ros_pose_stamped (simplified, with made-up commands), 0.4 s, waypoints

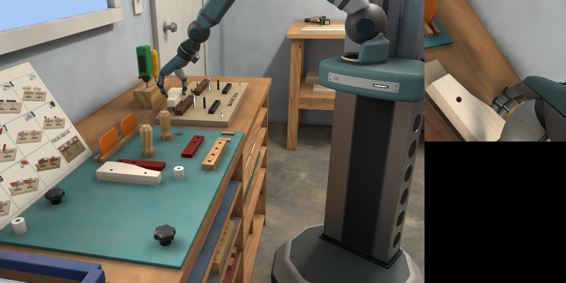R 327 -560 875, -16 -5 -99, 61 -79 -6, 47, tips 15 15 124, 24 76 126, 7 78 125. Base. Camera 1238 547 1284, -65 -66 -39, -70 71 -3
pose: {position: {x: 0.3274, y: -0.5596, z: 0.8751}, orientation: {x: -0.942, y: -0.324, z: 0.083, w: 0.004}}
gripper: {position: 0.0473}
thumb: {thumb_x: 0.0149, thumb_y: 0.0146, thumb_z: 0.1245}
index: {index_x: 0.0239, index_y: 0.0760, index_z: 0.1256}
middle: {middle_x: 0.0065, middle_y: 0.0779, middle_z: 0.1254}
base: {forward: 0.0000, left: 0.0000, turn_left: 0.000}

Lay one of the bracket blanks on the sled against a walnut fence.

pose: {position: {x: 0.3251, y: -0.5610, z: 0.8760}, orientation: {x: -0.943, y: -0.323, z: 0.084, w: 0.004}}
gripper: {position: 0.0326}
thumb: {thumb_x: 0.0171, thumb_y: 0.0422, thumb_z: 0.1185}
index: {index_x: 0.0229, index_y: 0.0625, index_z: 0.1223}
middle: {middle_x: 0.0064, middle_y: 0.0643, middle_z: 0.1212}
